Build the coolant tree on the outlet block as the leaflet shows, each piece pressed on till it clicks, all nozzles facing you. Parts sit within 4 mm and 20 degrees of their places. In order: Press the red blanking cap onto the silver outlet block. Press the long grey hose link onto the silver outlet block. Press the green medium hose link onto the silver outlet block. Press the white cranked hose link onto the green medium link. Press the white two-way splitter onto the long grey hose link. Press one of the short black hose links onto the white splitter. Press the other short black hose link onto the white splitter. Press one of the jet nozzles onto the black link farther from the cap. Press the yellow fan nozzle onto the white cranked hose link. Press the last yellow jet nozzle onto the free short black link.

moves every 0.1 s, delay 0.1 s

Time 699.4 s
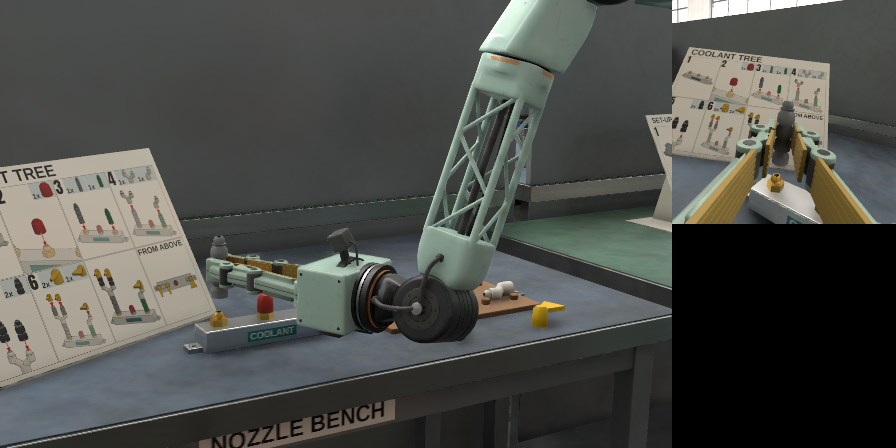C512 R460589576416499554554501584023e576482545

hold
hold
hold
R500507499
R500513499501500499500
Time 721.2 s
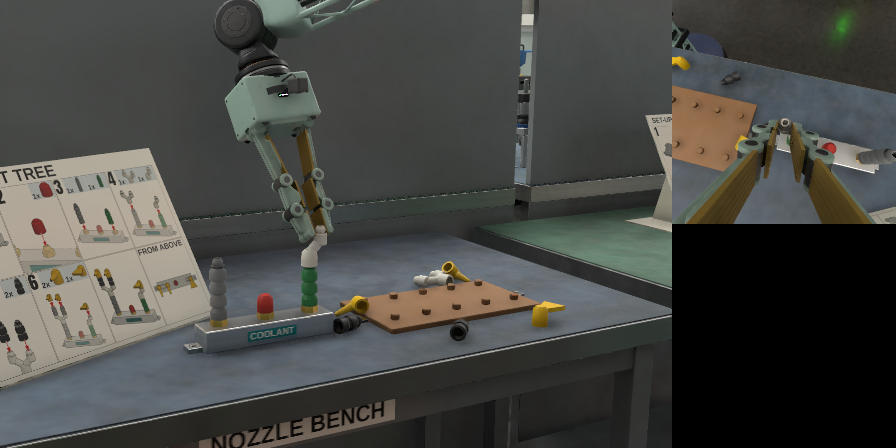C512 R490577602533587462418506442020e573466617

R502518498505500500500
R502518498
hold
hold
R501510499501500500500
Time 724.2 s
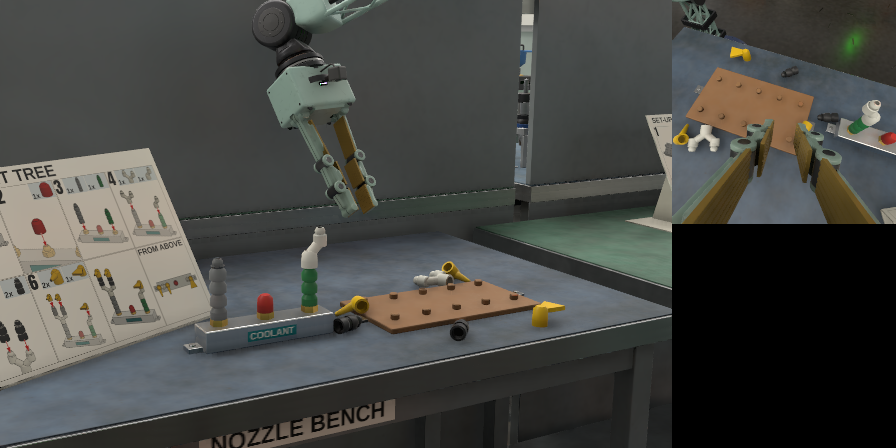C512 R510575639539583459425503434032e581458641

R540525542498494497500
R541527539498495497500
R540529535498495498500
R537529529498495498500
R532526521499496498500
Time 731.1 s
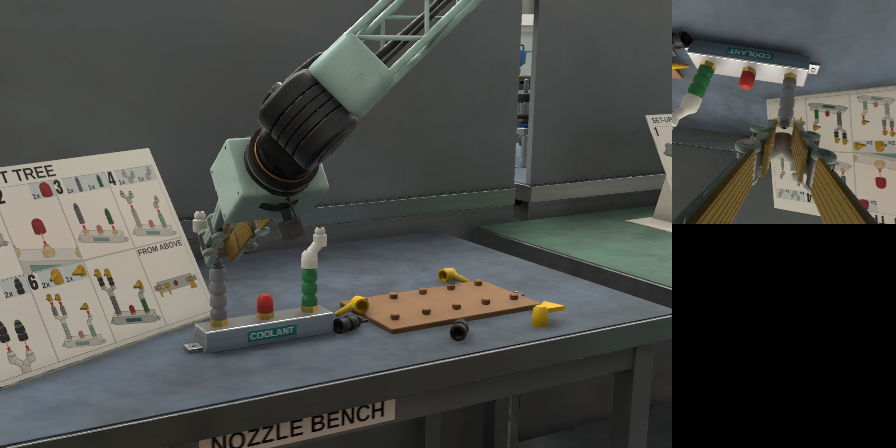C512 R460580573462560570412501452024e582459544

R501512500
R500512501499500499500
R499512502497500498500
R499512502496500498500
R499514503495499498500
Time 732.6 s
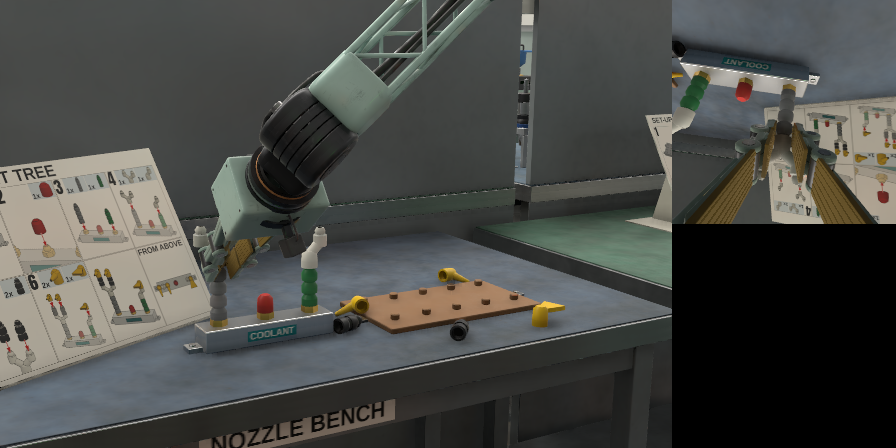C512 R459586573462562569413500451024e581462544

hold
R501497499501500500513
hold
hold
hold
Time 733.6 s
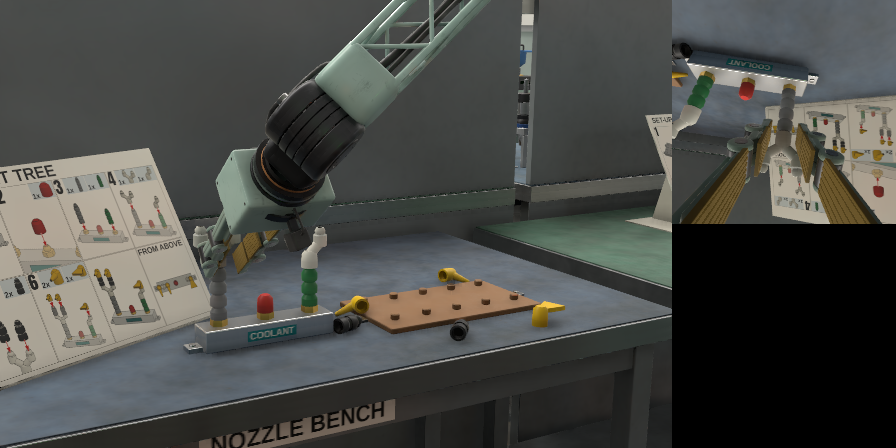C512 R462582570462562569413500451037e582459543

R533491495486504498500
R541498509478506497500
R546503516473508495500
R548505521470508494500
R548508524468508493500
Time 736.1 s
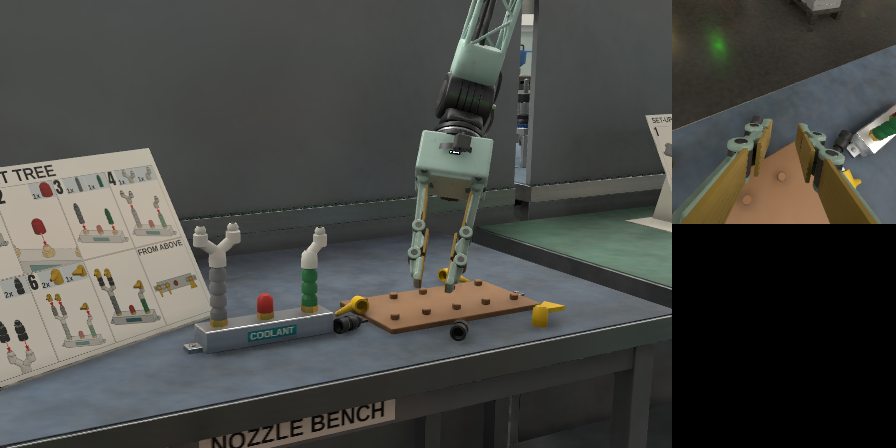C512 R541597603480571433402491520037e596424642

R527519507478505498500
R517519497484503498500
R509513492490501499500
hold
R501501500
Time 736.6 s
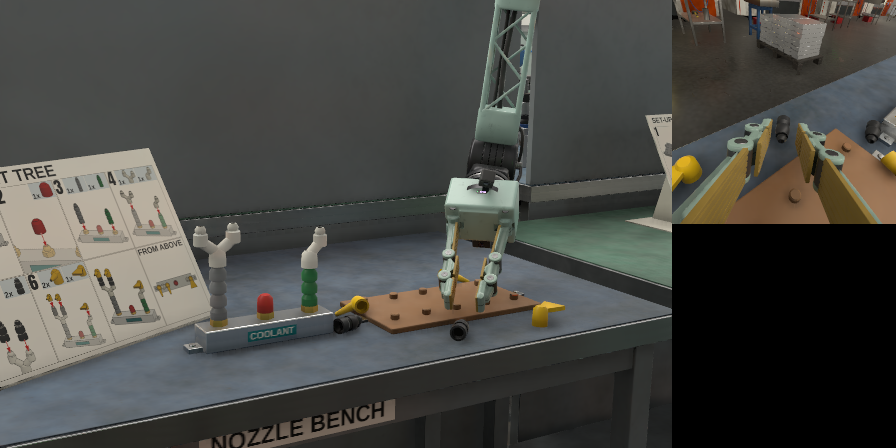C512 R551605604476550417404500528037e594447663

R500500500500500500500
hold
R499503494
R497508486
R495512480
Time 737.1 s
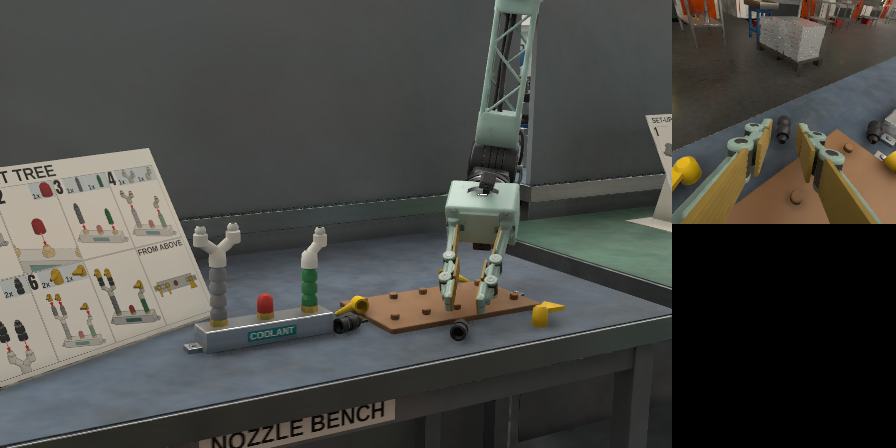C512 R551606603476549416404500528037e593449663

R494512480499501500500
R495510483
R496509487
R498505492
hold
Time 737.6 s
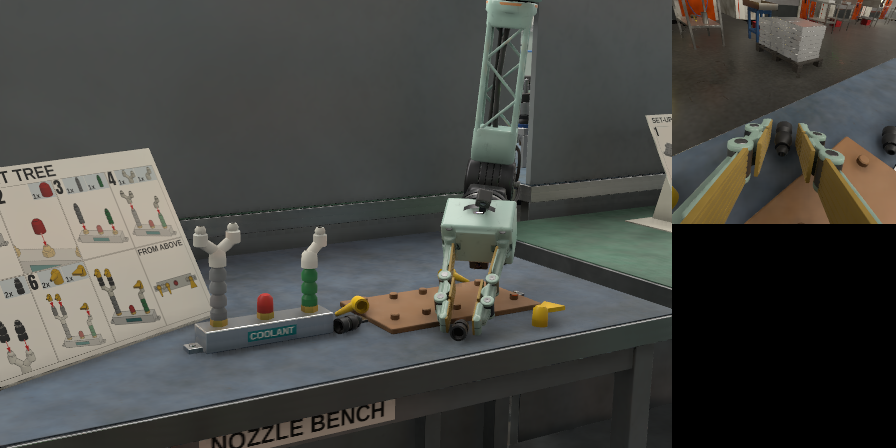C512 R548612594476548416404501528037e588454657

hold
hold
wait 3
R500499499
hold
hold
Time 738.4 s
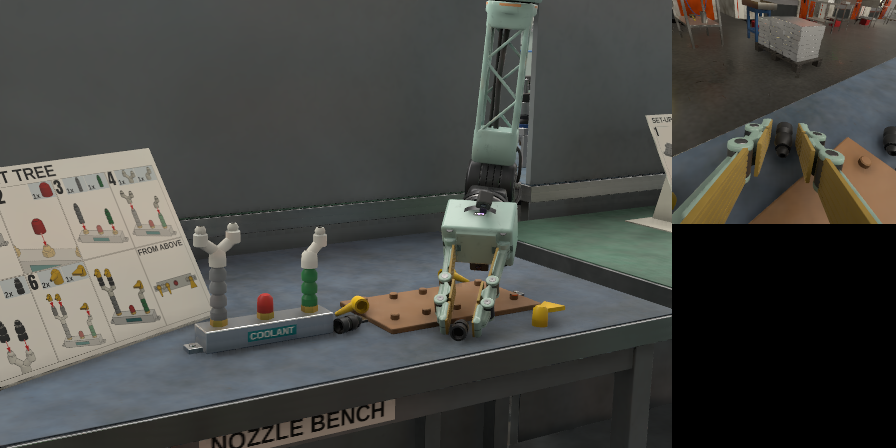C512 R548612594475548416404500528037e588454656

hold
R500500500500500500463
hold
hold
hold
hold
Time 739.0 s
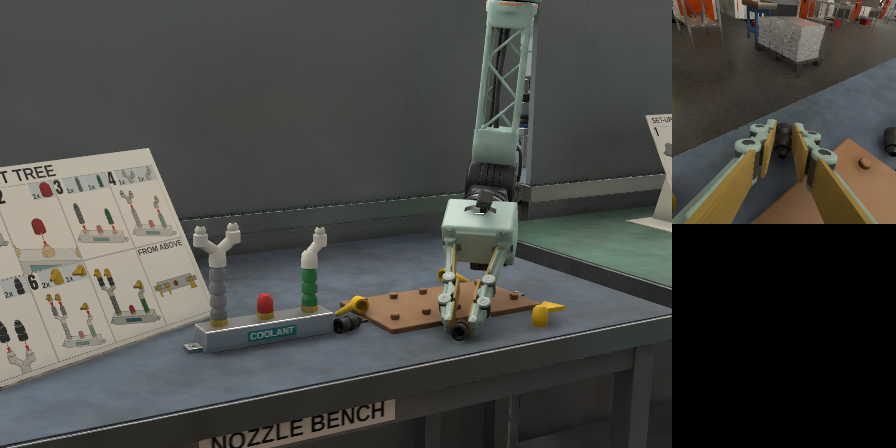C512 R548612593475549416404500528024e588454656

hold
R499497500501500500500
R496483500503499501500
R492469498506497501500
R481461496513493502500
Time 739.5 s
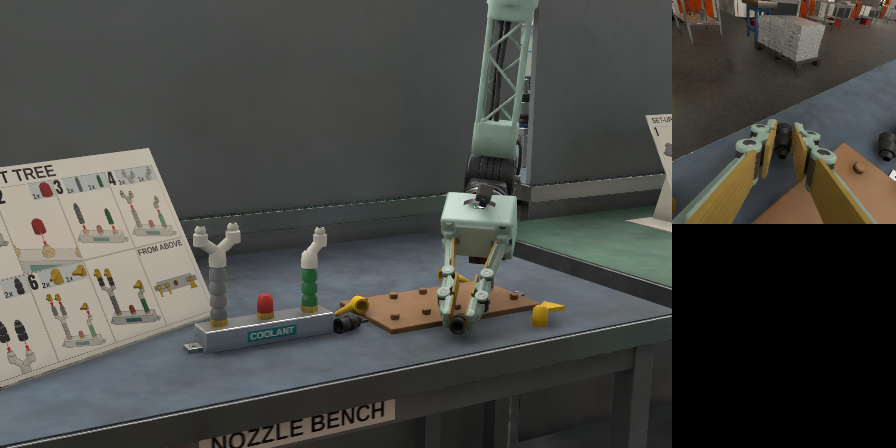C512 R547607594475550417404499528023e588451655

R470461493519490503500
R461462492524489503500
R457464492526489504500
R456466491527489505500
R456468491527489506500
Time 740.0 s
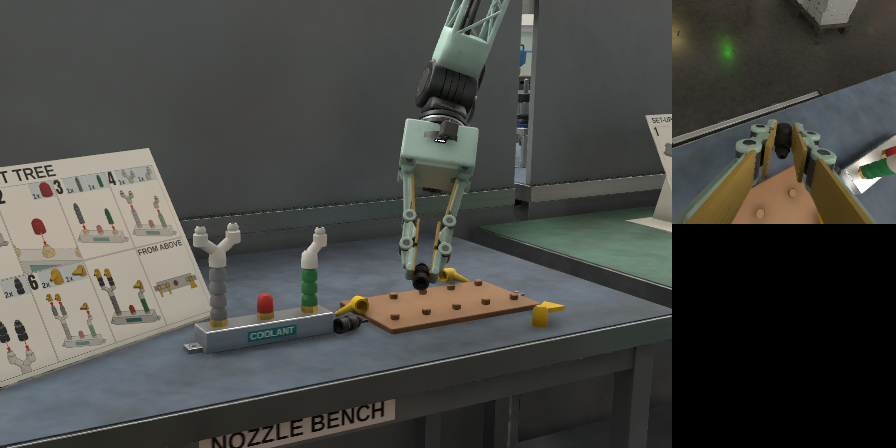C512 R530588590485575435401487507023e594422633

R457471491527489506500
R458474492526490506500
R460477493524491506500
R462478493523491506500
R462479493522491506500
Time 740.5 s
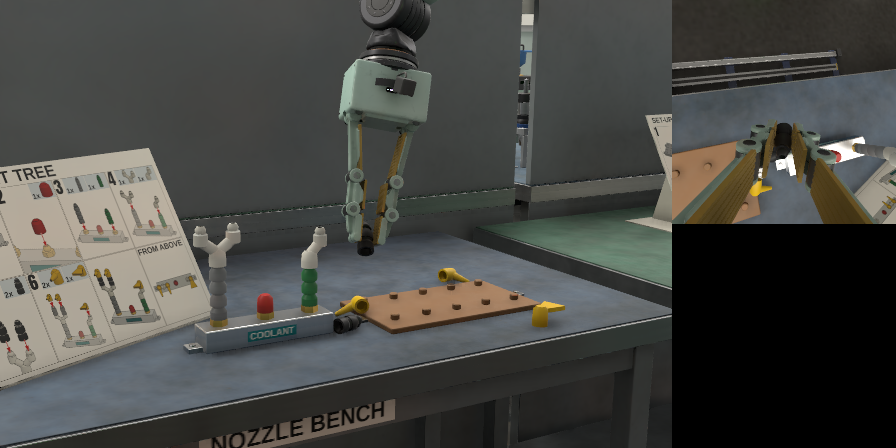C512 R509574586487594469404481480023e599407607

R463480492522491505500
R462482493523491505500
R460482493523491506500
R458482492524491506500
R454482491525490507500
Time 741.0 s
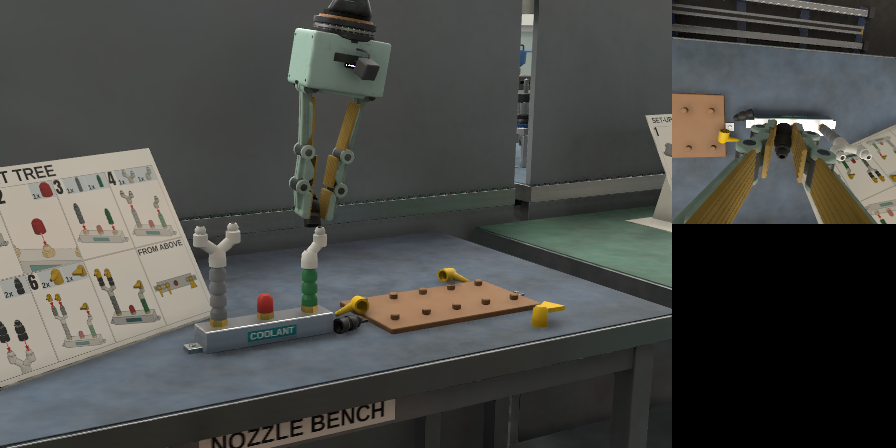C512 R490564582483599502411485457023e598408588

R451484491526490507500
R453489492524491507500
R459495492521492507500
R470506494516494506500
R481512497512496505500
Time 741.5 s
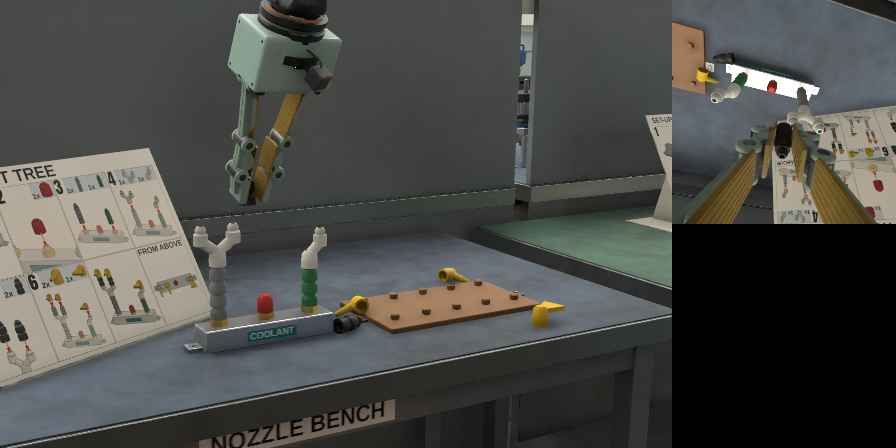C512 R468558578474591533420498440023e591421570

R490511499507497504500
hold
hold
hold
hold
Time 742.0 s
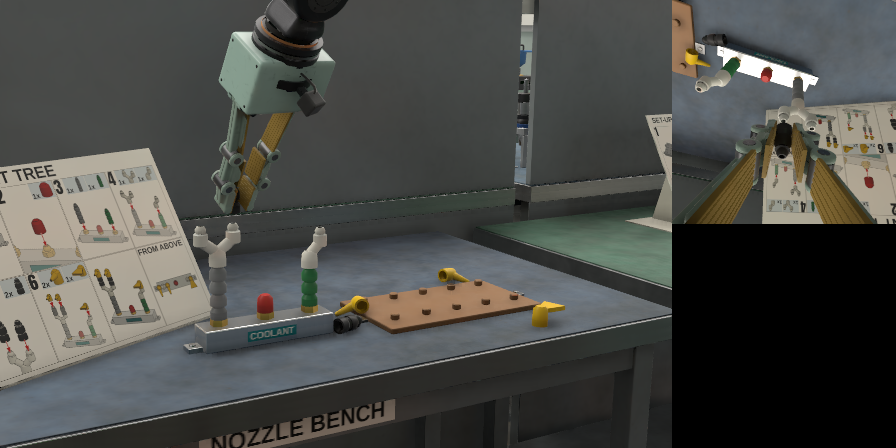C512 R464561577469586539422500438023e589426565

R500501501
R501507501
R501513502499500501500
R501515502
R501513501
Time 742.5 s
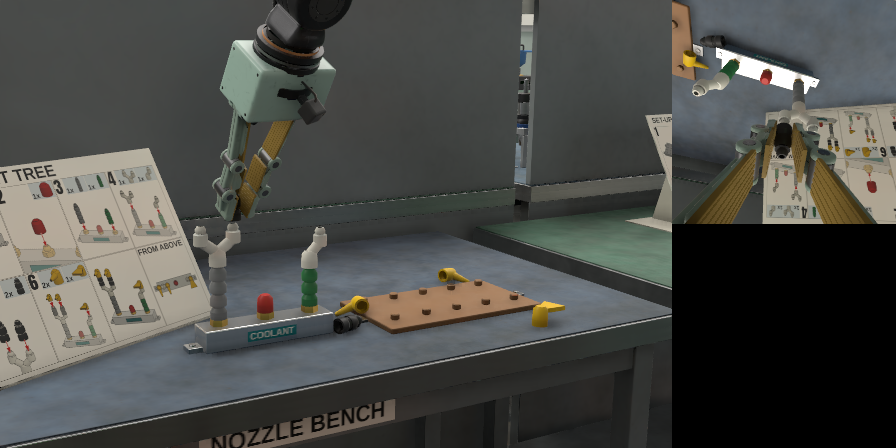C512 R464564578469587539422499438023e589427565

R500512500499500499500
R499513501499500498500
R498514502498500498500
R498518503497500498500
R498518503
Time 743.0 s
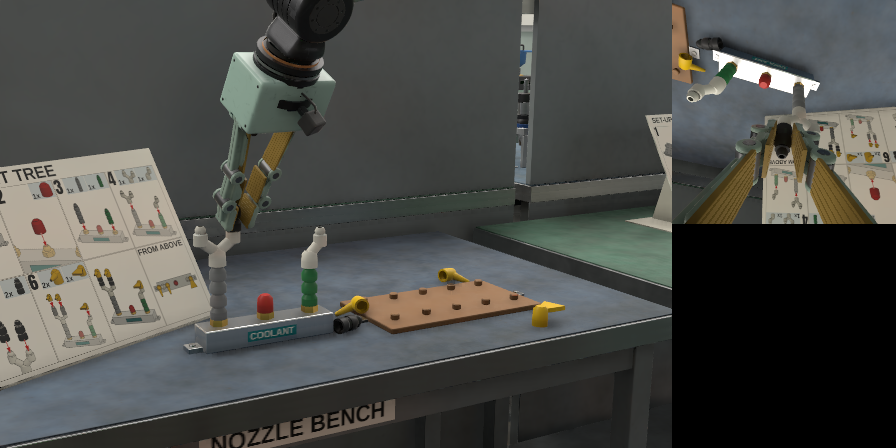C512 R464567578469587538422499438023e587430565

hold
hold
hold
R499511501499500499500
R500505501500500499500
R500501500500500500500
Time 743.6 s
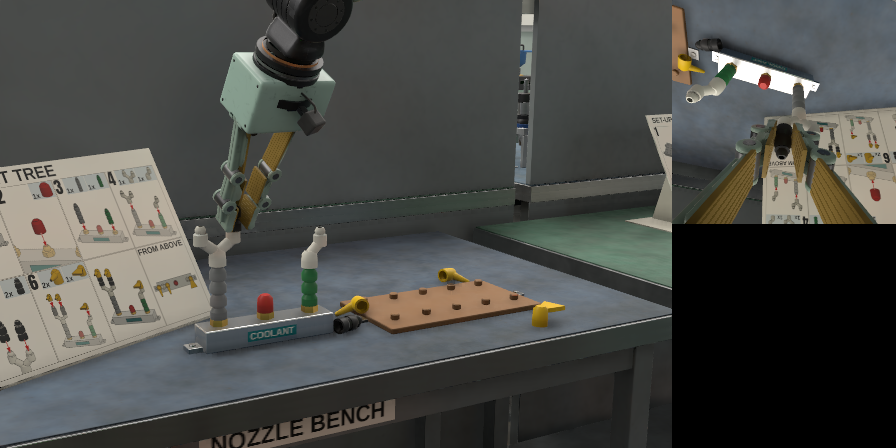C512 R464568578469587538422499438023e587430566

R500497500500500500500
R500496500
hold
hold
R501496499501500500514
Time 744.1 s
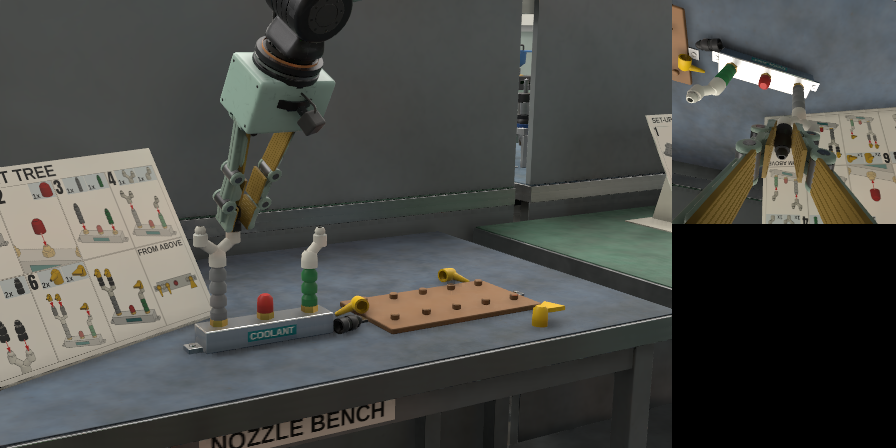C512 R464568578469587538422499438023e588429566

hold
hold
hold
R500501500500500500500
hold
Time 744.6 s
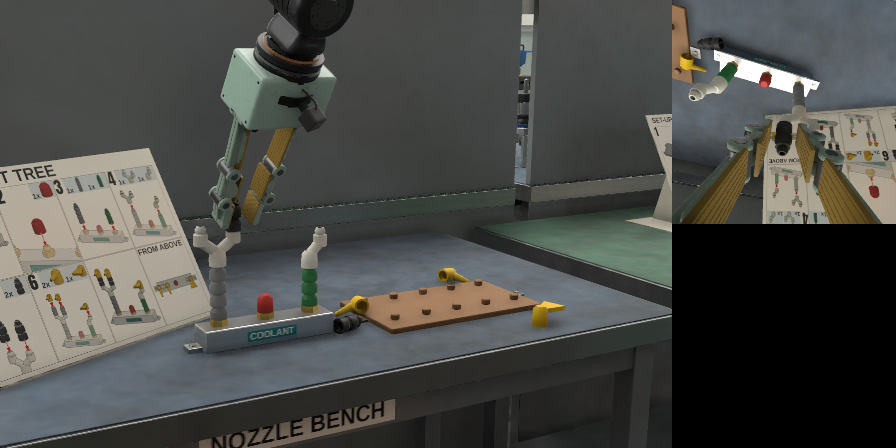C512 R465566578469587538422499438037e588429565

R501498499
R503493497
R506485494
R509476491499501500500
R515469493494504500500
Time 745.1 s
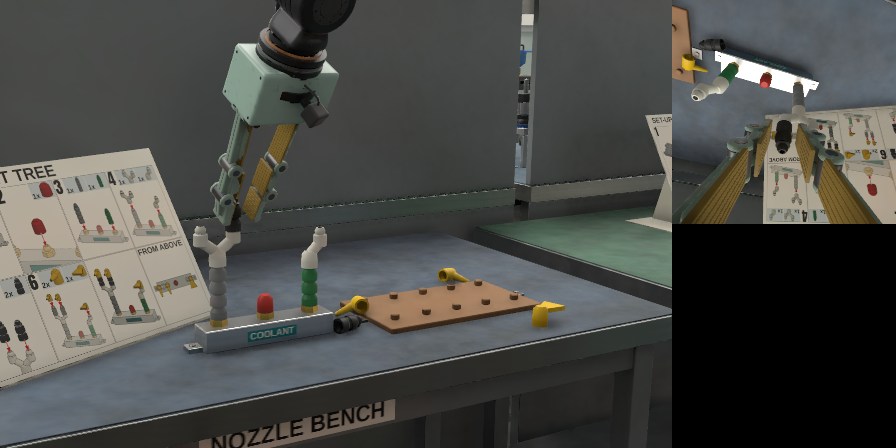C512 R466564577469587538422499438037e589426565

R522467500487508501500
R530474510481512502500
R537485518478514502500
R539497522476515501500
R538507525475515501500
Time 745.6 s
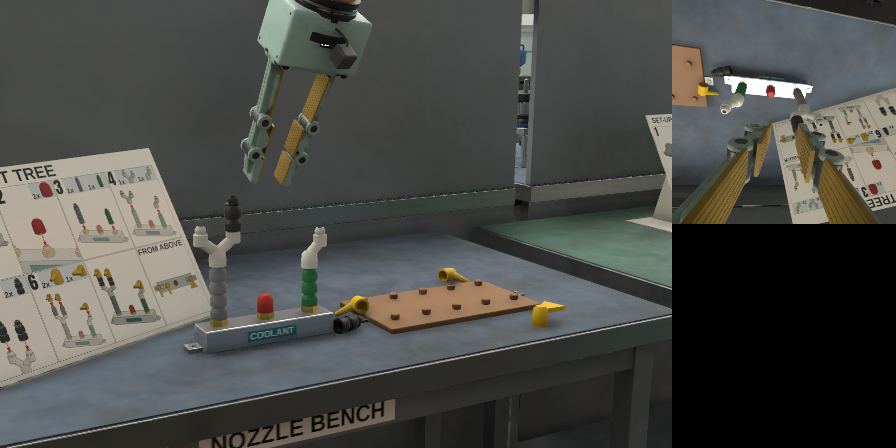C512 R478550578469592523414482453037e601406574

R533512524476514501500
R527513521480512501500
R522514517483510500500
R519514514485509500500
R516514513486508500500
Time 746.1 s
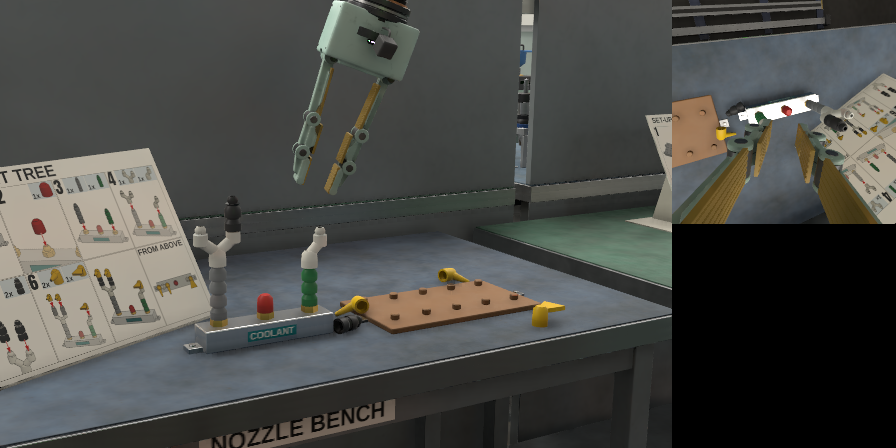C512 R494555589466594497408466483037e609395593

R514513512487507500500
R513513512488507500500
R512513511488506501500
R512514510489506501500
R512515510489506501500
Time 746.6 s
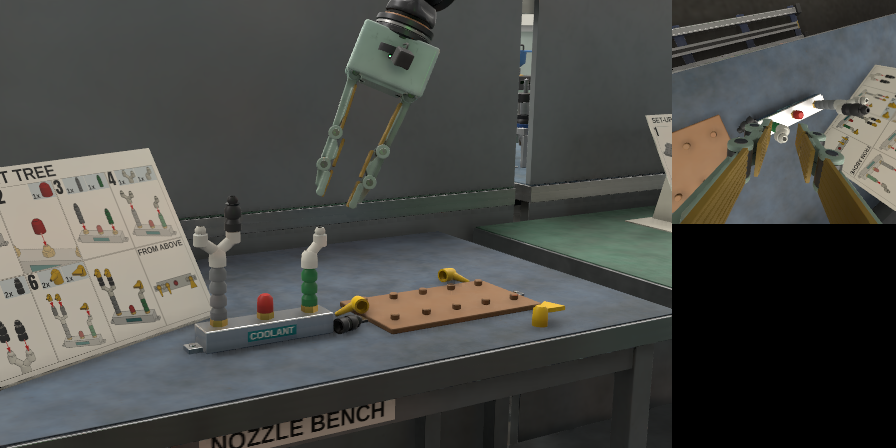C512 R502562595463591482407463504037e609395604

R512515509488507501500
R512516510488507501500
R513517511487507502500
R514522511486509502500
R515528513483511502500
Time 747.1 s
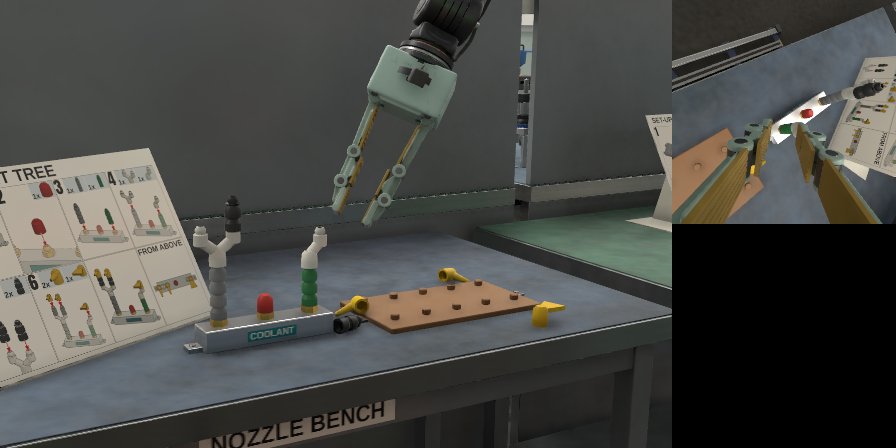C512 R508570600457585469410463523037e607399615

R515532513481511503500
R516538514479512504500
R515544513478513504500
R511545509480513503500
R506541505483511503500
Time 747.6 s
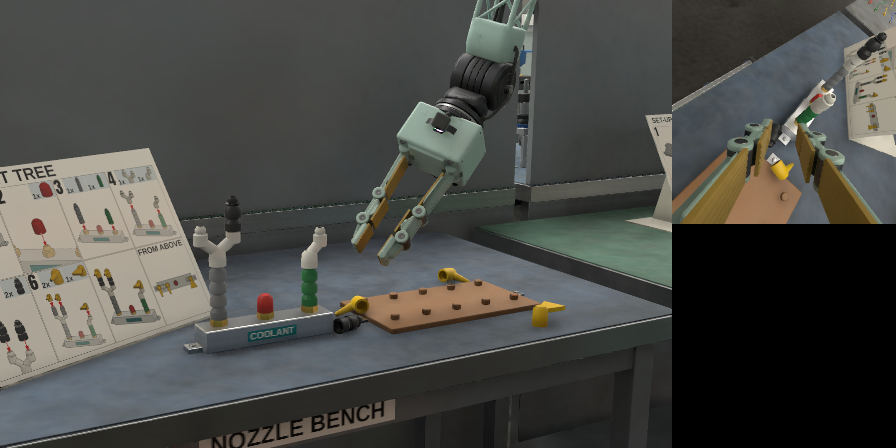C512 R516588606445570454420472553037e598416634

R500533498488507502500
R496526495492504502500
R496514496496502501500
hold
hold
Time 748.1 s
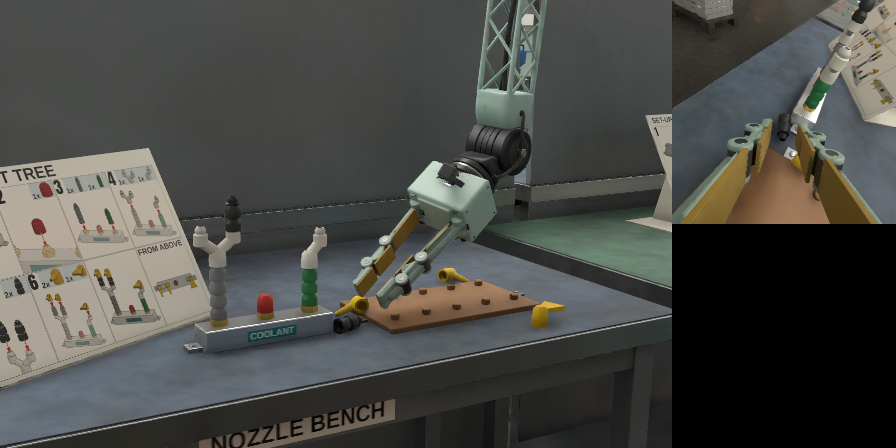C512 R516603606437558449428481567037e589438643

hold
R494506494
R489511488
R485515485
R486513487
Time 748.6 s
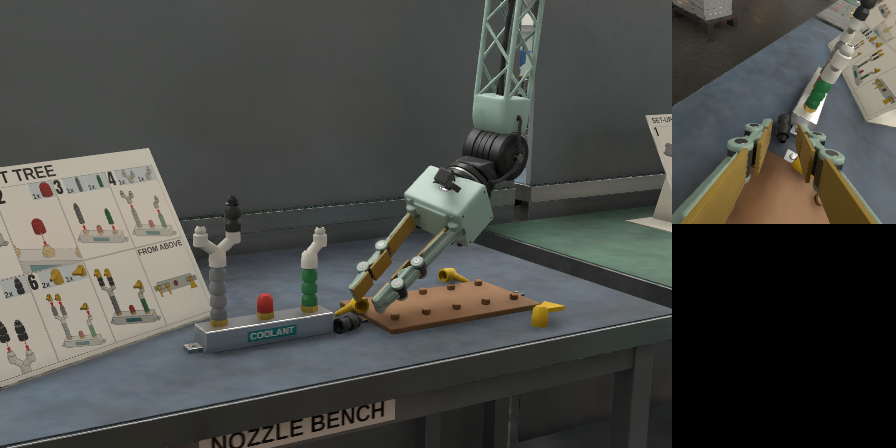C512 R514605604437558449428481567037e587440641

R488511491
R492509493
R496503496
hold
hold
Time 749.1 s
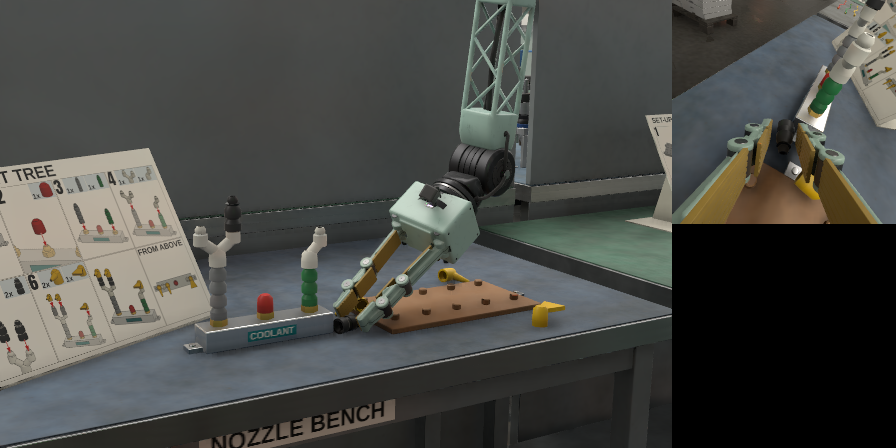C512 R508610599437558448428481567037e584445637

hold
R500501500500500500463
hold
hold
hold
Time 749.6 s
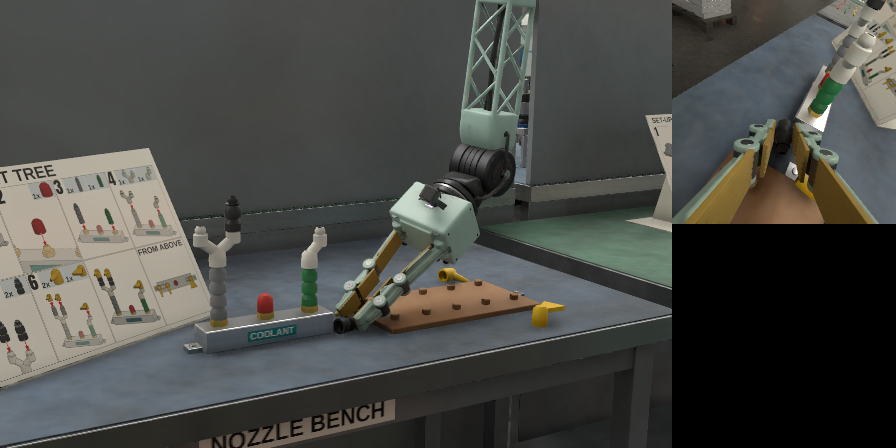C512 R508611600437558449428481567024e584445636

hold
hold
R499497501
R497483503502500499500
R494467507504499499500
R487455514508496497500
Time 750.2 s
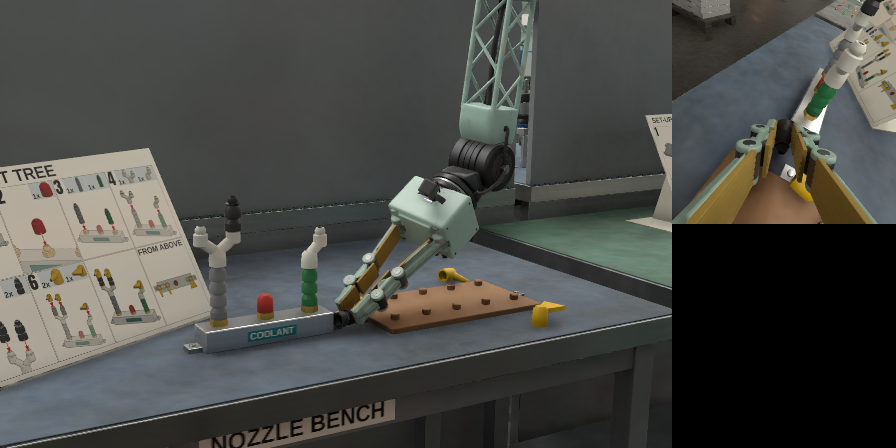C512 R508606600437559450428480567023e585443636

R479452520512494495500
R475450522515493493500
R474450520517493494500
R475456516516494495500
R477462513514495496500
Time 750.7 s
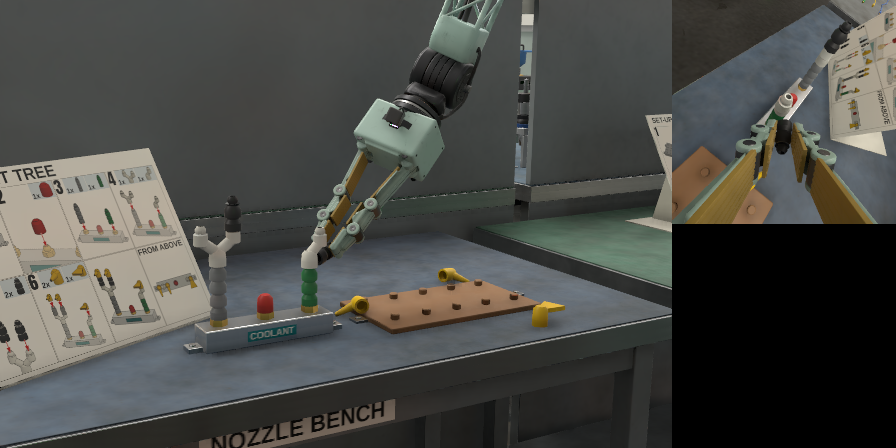C512 R497581610447574457419473553023e596418632

R479467510513496497500
R480469507512496497500
R481472506512496497500
R482474506512496497500
R482474503511496498500
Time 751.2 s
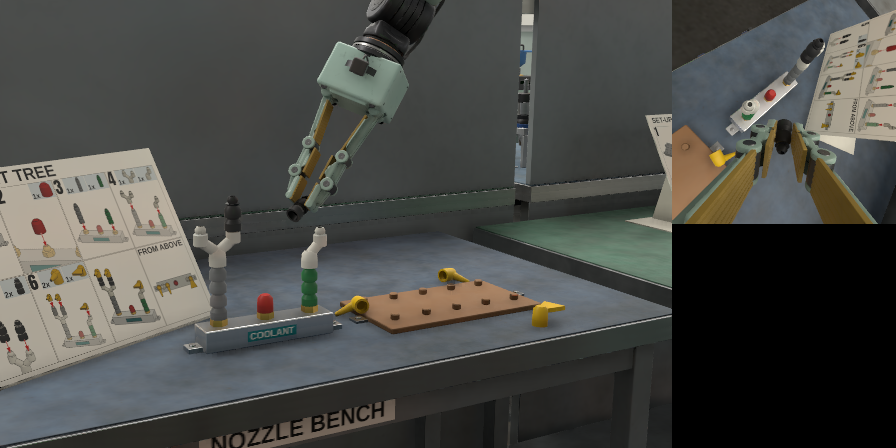C512 R487565615456585470413469539023e602407623

R482474502511496498500
R481475501512496497500
R479474500513495496500
R478473499514495496500
R475472496516494496500
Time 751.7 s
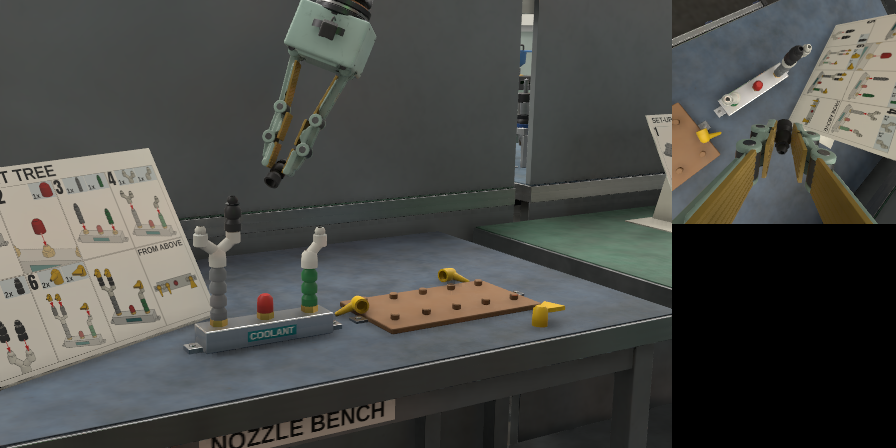C512 R477552616463592483408468524023e602404615

R471470493517493496500
R468470487519493495500
R466472483521493495500
R466478474523492495500
R467487467524491495500
